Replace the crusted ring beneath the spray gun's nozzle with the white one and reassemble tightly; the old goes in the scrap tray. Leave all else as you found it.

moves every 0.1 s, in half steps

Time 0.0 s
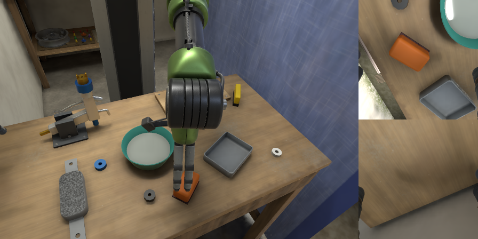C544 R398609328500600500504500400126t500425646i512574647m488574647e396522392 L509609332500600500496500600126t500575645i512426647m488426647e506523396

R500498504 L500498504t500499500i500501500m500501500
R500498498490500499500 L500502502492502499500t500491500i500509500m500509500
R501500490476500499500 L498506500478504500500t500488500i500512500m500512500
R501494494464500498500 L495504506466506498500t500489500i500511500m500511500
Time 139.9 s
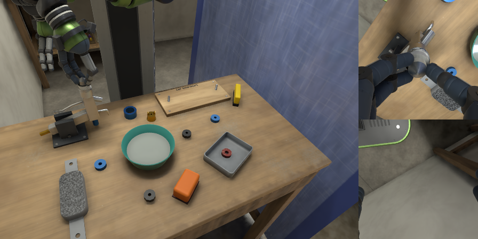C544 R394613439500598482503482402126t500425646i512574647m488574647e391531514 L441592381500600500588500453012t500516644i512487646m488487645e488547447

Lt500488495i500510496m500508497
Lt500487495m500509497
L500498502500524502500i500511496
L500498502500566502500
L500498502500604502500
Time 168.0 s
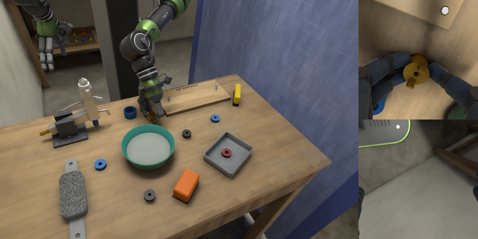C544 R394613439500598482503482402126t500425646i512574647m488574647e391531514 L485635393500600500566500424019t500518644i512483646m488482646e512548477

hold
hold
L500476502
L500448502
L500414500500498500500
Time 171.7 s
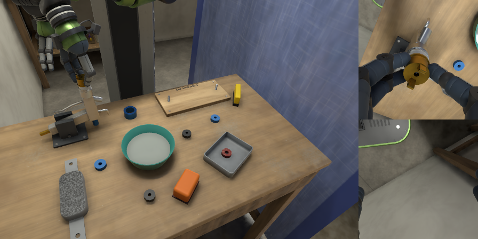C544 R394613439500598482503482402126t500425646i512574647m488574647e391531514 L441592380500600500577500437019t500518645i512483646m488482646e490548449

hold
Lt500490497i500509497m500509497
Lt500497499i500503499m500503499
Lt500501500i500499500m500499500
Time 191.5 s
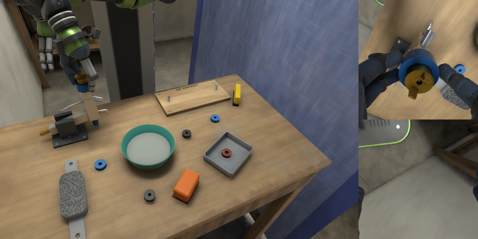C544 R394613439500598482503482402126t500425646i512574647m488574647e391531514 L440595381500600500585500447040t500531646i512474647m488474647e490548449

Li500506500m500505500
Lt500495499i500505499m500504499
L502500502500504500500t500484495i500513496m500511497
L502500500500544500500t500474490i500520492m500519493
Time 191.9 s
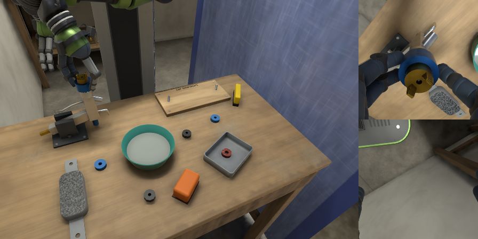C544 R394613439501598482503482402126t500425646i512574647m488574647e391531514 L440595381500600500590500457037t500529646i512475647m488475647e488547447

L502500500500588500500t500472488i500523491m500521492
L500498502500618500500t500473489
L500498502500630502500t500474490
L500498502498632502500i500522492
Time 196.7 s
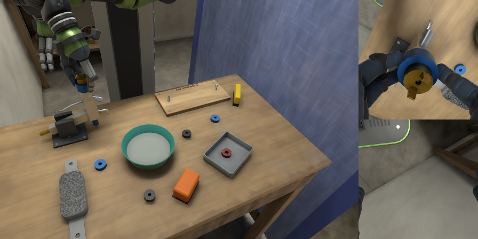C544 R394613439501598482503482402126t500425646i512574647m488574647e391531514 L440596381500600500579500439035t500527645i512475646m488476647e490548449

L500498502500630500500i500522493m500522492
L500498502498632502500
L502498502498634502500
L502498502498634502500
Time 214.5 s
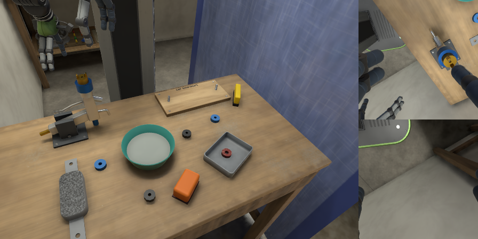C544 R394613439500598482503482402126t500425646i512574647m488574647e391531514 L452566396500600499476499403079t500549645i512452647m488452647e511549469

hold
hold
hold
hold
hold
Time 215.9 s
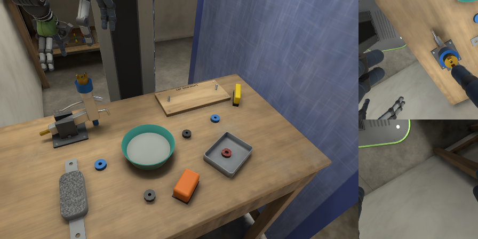C544 R394613439500598482503482402126t500425646i512574647m488574647e391531514 L452566397500600500476500403079t500549645i512452647m488452647e511549469

hold
hold
hold
hold
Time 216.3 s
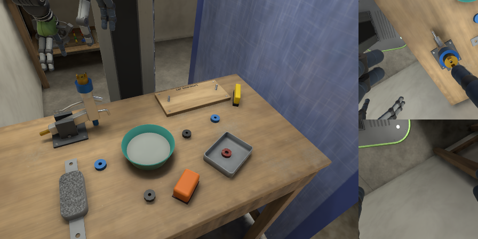C544 R394613439500598482503482402126t500425646i512574647m488574647e391531514 L452566397500600500476500403079t500549645i512452647m488452647e511549469

done
